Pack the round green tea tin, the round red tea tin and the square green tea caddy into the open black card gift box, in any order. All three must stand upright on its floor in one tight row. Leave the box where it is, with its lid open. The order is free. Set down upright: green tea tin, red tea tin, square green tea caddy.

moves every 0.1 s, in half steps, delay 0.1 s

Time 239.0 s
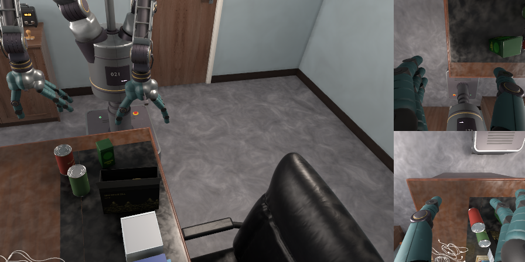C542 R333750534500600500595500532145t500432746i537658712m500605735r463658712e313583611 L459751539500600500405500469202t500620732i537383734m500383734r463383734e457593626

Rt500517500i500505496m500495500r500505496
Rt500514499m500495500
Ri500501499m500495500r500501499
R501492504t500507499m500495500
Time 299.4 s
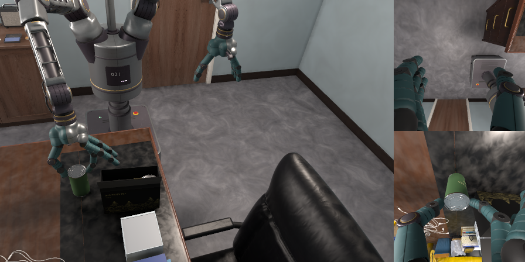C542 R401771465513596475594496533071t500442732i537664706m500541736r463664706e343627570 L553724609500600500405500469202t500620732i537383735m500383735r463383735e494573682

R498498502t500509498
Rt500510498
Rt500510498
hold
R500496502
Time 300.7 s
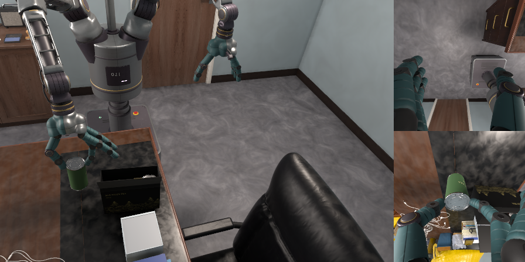C542 R401756465513596474595496531070t500444731i537664706m500542737r463664706e342618574 L552723609500600500405500469202t500620732i537383735m500383735r463383735e494573682

R515406499500506500500
R519410498500506500500
R525416497500506500500
R531422496500506500500
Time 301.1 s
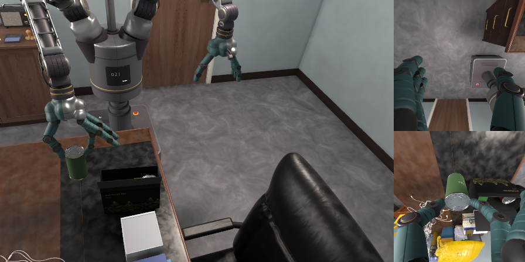C542 R404737464512596473596496527070t500444731i537664706m500542737r463664706e343610579 L553724609500600500405500469202t500620732i537383735m500383735r463383735e494573681

R534432494
R540442494498504500500
R545452490498504502500
R555458490498504502500
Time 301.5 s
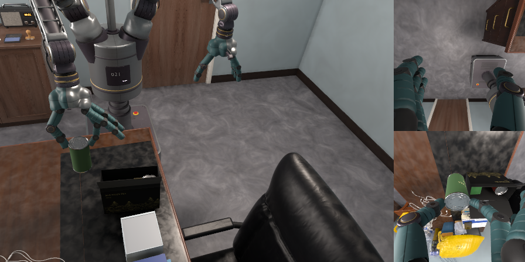C542 R411723463511596473597495524070t500444731i537664706m500542737r463664706e348607581 L553724609500600500405500469202t500620732i537383735m500383735r463383735e494573682

R557468489500504500500
R559480489498504500500
R564490488498504500500
R572496488498504500500
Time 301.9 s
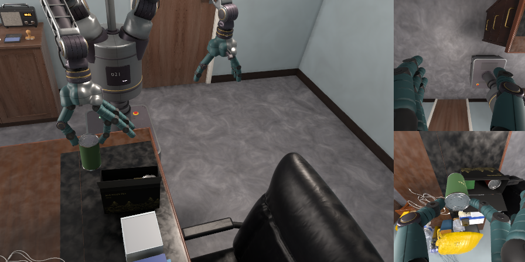C542 R425717460510596472598496520070t500444731i537664706m500542737r463664706e360612579 L553724609500600500405500469202t500620732i537383735m500383735r463383735e494573682

R584502486496506499500
R593506482496506499500
R598508481496506499500
R591508481496504499500
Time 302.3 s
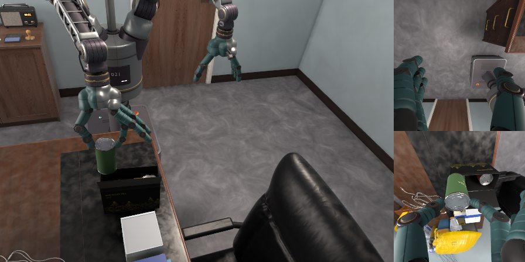C542 R443718457509596472599496516070t500444731i537664706m500542737r463664706e377625576 L553724609500600500405500469202t500620732i537383735m500383735r463383735e494573682

R576506486
R557502489496502499500
R538498493
R521500496
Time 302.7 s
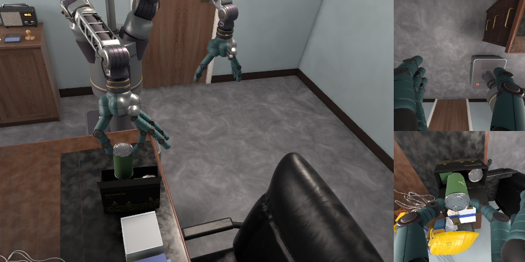C542 R457720454508596471599496514070t500444731i537664706m500542737r463664706e390637575 L553724609500600500405500469202t500620732i537383735m500383735r463383735e493573682

R508498500
hold
hold
R495494503
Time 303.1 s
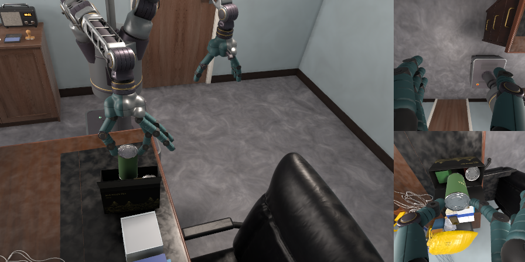C542 R461721454508595471599496514070t500444731i537664706m500542737r463664706e394643575 L553724609500600500405500469202t500620732i537383735m500383735r463383735e493573682

hold
R495496505498500500500
hold
hold
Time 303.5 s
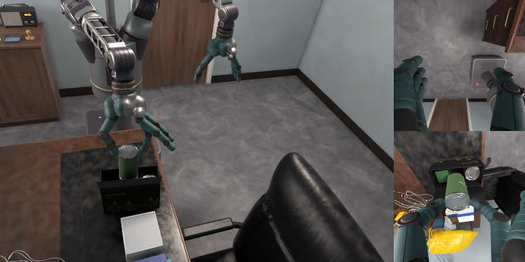C542 R461721453508595470599496514070t500444731i537664706m500542737r463664706e394642575 L553724609500600500405500469202t500620732i537383735m500383735r463383735e494573682

R497502505500498498500
R497512504501498496500
R493526503501496494500
R493532505501496494500
